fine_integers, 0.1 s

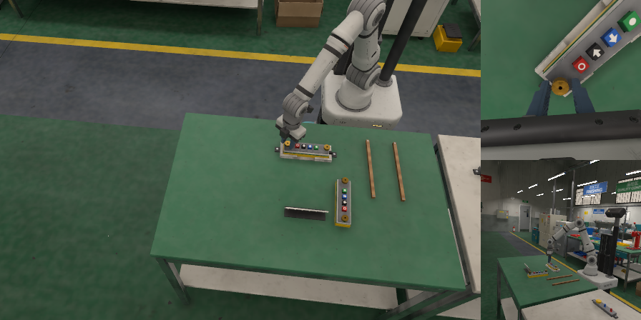R 407 -298 56, 0 0 -100, 64 77 0, 31. Base. Camera 1262 -396 1206, -55 -6 -83, -11 99 0
40659,-29807,5613,-10662,-29540,19,3083,0,0,0

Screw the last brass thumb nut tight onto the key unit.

40613,-29812,5584,-3183,-31246,22,3083,19,0,0
